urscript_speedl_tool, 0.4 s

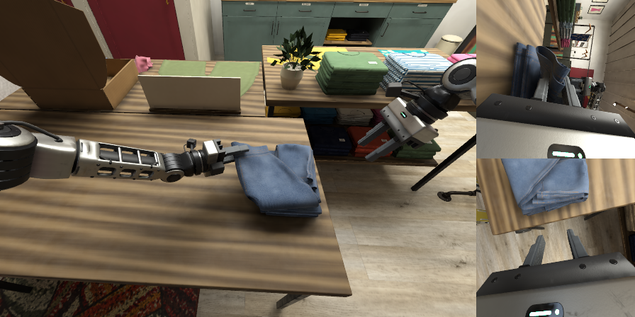R 336 361 351, -43 90 2, 5 0 100, 44. L 14 424 399, 90 16 41, 21 -97 -9, 24. Base. Head 0 49. Camera 1342, 0 75 66, 100 0 0

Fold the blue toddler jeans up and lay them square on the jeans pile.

speedl(in_tool([0.000, 0.000, 0.000, 0.00, 0.00, 0.00]), a=5) # right
rq_move(153) # right
speedl(in_tool([0.000, 0.051, -0.082, 0.00, 0.00, 0.00]), a=5) # left
rq_move(199) # left
set_base([0.000, 0.000, 0.000])
set_head([0.00, 0.00])
